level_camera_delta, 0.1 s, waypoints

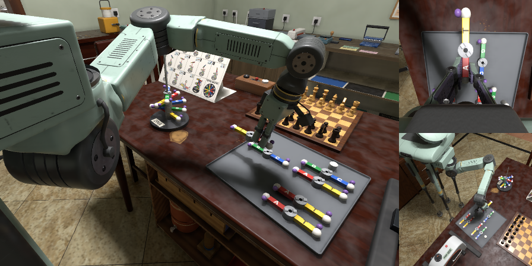R 182 357 504, -16 97 19, 75 -1 66, 13. Base. Camera 461, 0 56 83, 100 -1 0

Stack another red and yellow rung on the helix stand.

R430420550500502501487 B500500500
